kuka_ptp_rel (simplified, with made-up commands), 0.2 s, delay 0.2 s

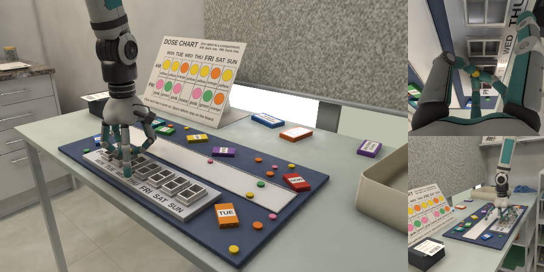R joints -22 50 117 0 13 -109, 458 160 45, 0 0 -100, -66 75 0, 12, tips 0 -15 132, 98 -32 140, 8 11 132, -8 11 132, -98 -32 140. Torso joints 896. Base. Camera 151 -470 383, 61 69 -40, 75 -66 -1

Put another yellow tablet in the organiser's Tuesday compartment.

PTP_REL {A1 -0.04, A2 0.09, A3 0.08, A4 -0.03, A5 -0.17, A6 0.07}
GRIP(9.3)
